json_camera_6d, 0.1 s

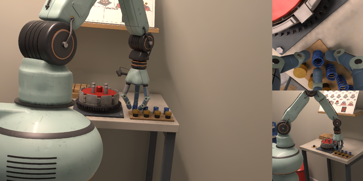R -4 58 1430, -9 97 24, 90 -2 45, 30, tips 0 -23 147, 20 12 147, -20 11 146. Base. Camera 431, 9 -97 -24
{"arm": {"position": [-0.004, 0.058, 1.430], "rotation": [-0.436, -0.253, 0.864, 0.895, -0.023, 0.445], "gripper": 0.030, "thumb": [0.000, -0.023, 0.147], "index": [0.020, 0.012, 0.147], "middle": [-0.020, 0.011, 0.146]}, "base": [0.000, 0.000, 0.000]}

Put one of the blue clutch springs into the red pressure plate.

{"arm": {"position": [-0.004, 0.059, 1.430], "rotation": [-0.436, -0.253, 0.864, 0.895, -0.023, 0.445], "gripper": 0.019, "thumb": [0.000, -0.017, 0.147], "index": [0.016, 0.009, 0.147], "middle": [-0.012, 0.006, 0.147]}, "base": [0.000, 0.000, 0.000]}
